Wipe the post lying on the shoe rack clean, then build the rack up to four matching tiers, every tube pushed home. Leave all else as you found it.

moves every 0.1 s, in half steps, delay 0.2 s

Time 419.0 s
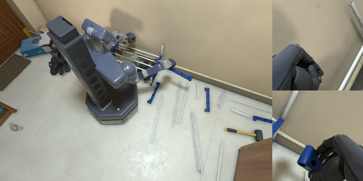C561 R557806481508599511550487585027t515523624i521570625m505560626r488560622l472563609e479797441 L476803560530594517418534454000t521456580i517453624m507457574r490460566l478462560e385802500

R473486531501492502500
R486492515
hold
hold
R499498498502500499500
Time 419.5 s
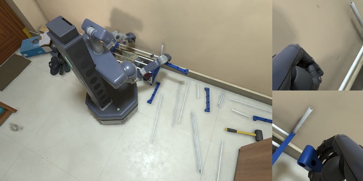C561 R549803491506599513543486589027t515523624i521570625m505560626r488560622l472563609e475796443 L476803560530594517418534454000t521456580i517453624m507457574r490460566l478462560e385802500

hold
hold
B499500501
B494497509
B484490523
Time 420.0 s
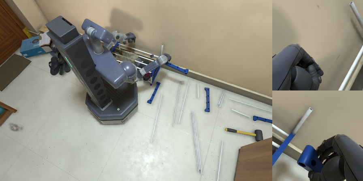C561 R549802491507599514543485589027t515523624i521570625m505560626r488560622l472563609e475797442 L476803560530594517418534454000t521456580i517453624m507457574r490460566l478462560e385802500

L499496498 B472483538
R500496497 B463477551
B457473561
B454470567
B453470568
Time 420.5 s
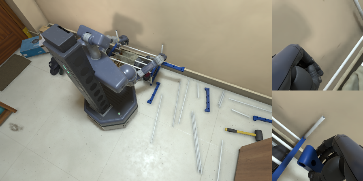C561 R536802492505599514531485594027t515523624i521570625m505560626r488560622l472563609e471797435 L455803550527594521425534443000t521456580i517453624m507457574r490460566l478462560e375802483

B455471564
B460475556
Rt498519495i500492499m500489495 B468480545
B479487532
B490494516
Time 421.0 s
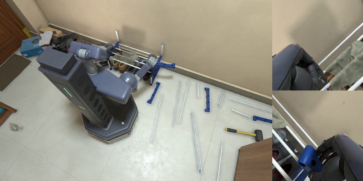C561 R514802489501599515508485598027t515523624i521570625m505560626r488560622l472563609e464797419 L421803527522594527441534427000t521456580i517453624m507457574r490460566l478462560e359802442

B493498509
B485498517
B472497533
B459495548
B450493559
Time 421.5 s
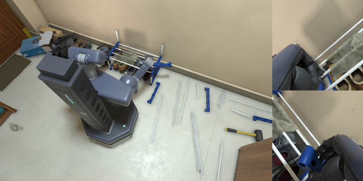C561 R505803488500599515500485599027t515523624i521570625m504560626r488560622l472563609e461797413 L410803518519594528447534423000t521456580i517453624m507457574r490460566l478462560e355802427

B445491566
B444491568
B445491565
B450492559
B459494549
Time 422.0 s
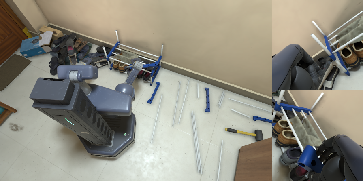C561 R473802477497599515477485596027t515523624i521570625m504560626r488560622l472563609e449797395 L373803483512594532466534412000t521456580i517453624m507457574r490460566l478462560e342802385

B471496536
B484498521
B498500510
B512502515
B526505531
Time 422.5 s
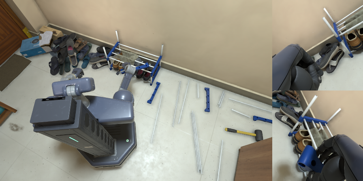C561 R456802467494599514464485592027t515523624i521570625m504560626r488560622l472563609e442797380 L356803459507594534479535408000t521456580i517453624m507457574r490460566l478462560e339802352

B538508548
B546510558
B550510563
B549510562
B544509556
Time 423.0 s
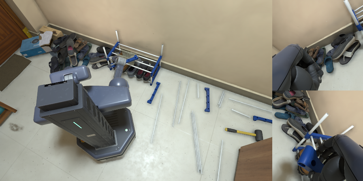C561 R428803490492599513450485585027t515523624i521570625m504560626r488560622l472563609e431797398 L331803466502594534494534406000t521456580i517453624m507457574r490460566l478462560e331802357

B534508544
B522505528
hold
hold
hold
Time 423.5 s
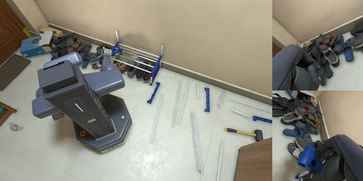C561 R395802507490599511436485575027t515523624i521570625m504560626r488560622l472563609e410797420 L303803468497594534509534406000t521456580i517453624m507457574r490460566l478462560e321802361

hold
hold
Rt500519495m500488494
hold
hold
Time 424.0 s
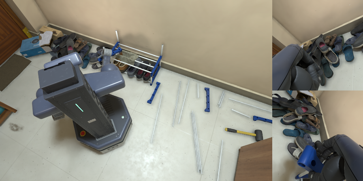C561 R396802507490599512436485576027t515523624i521570625m504560626r488560622l472563609e411797420 L304803468496594534509534406000t521456580i517453624m507457574r490460566l478462560e321802361

R492512493500498500500
R484528485499496498500
R471548472498492497500
R459564463498490497500
R453576461498488497500
